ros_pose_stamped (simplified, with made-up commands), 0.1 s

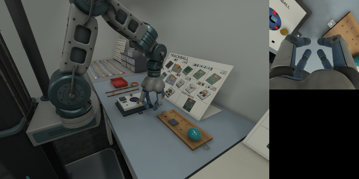R 417 -138 877, -1 1 -100, 0 -100 -1, 34, tips 0 -26 157, 26 0 157, 0 26 158, -26 0 158. Base. Camera 122 -572 1224, 37 81 -45, 90 -43 -2
pose: {position: {x: 0.4167, y: -0.1381, z: 0.8775}, orientation: {x: -1.000, y: 0.001, z: 0.004, w: 0.005}}
gripper: {position: 0.0335}
thumb: {thumb_x: 0.0000, thumb_y: -0.0263, thumb_z: 0.1574}
index: {index_x: 0.0261, index_y: 0.0000, index_z: 0.1574}
middle: {middle_x: 0.0000, middle_y: 0.0262, middle_z: 0.1576}
ring: {ring_x: -0.0257, ring_y: 0.0000, ring_z: 0.1576}
base: {forward: 0.0000, left: 0.0000, turn_left: 0.000}

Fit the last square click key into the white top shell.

pose: {position: {x: 0.4428, y: -0.1841, z: 0.8724}, orientation: {x: -1.000, y: -0.004, z: 0.000, w: 0.001}}
gripper: {position: 0.0342}
index: {index_x: 0.0259, index_y: 0.0000, index_z: 0.1578}
middle: {middle_x: 0.0000, middle_y: 0.0265, middle_z: 0.1580}
ring: {ring_x: -0.0262, ring_y: 0.0000, ring_z: 0.1576}
base: {forward: 0.0001, left: 0.0000, turn_left: 0.000}
